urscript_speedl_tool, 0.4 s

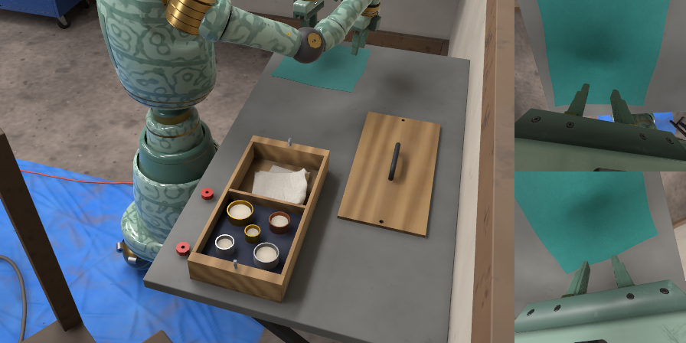R 297 865 1485, -7 100 6, 55 -1 84, 40. L 153 863 1562, 6 100 -6, -54 -2 -84, 40. Base. Camera 952, -1 68 73, 100 1 0

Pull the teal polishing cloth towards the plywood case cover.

speedl(in_tool([0.012, 0.013, 0.014, 0.04, -0.17, -0.44]), a=5) # right
rq_move(163) # right
speedl(in_tool([-0.107, 0.037, 0.007, 0.05, -0.16, -0.44]), a=5) # left
rq_move(162) # left
set_base([0.000, 0.000, 0.000])
